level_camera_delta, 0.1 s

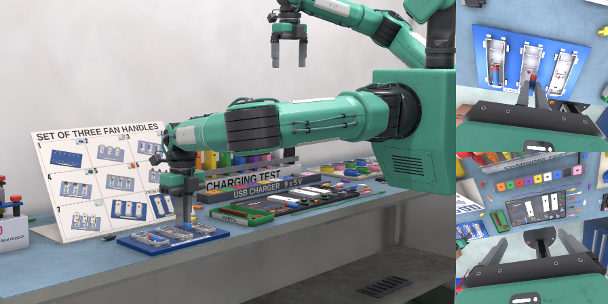R 188 20 1947, 0 100 0, 73 0 68, 110. L -111 401 1520, 1 100 0, 73 0 68, 13. Base. Camera 1255, 0 15 99, 100 0 0

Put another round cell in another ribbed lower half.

R500500500500500500500 L493507493500500501495 B500500500
